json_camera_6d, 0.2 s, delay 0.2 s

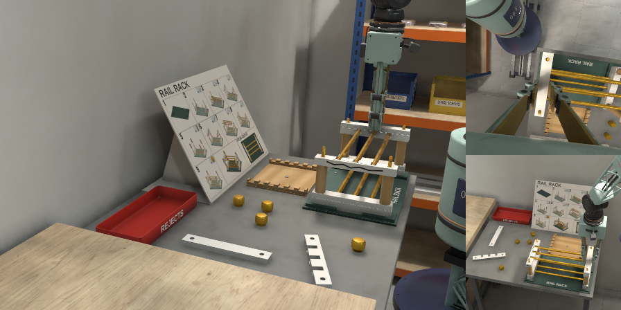R 392 -95 1428, -2 95 33, -38 29 -88, 27. Base. Camera 1316, 3 -95 -32
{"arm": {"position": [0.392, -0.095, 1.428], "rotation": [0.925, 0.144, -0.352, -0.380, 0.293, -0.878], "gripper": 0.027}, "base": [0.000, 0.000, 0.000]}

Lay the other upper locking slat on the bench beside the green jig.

{"arm": {"position": [0.392, -0.099, 1.427], "rotation": [0.925, 0.145, -0.352, -0.380, 0.292, -0.878], "gripper": 0.015}, "base": [0.000, 0.000, 0.000]}
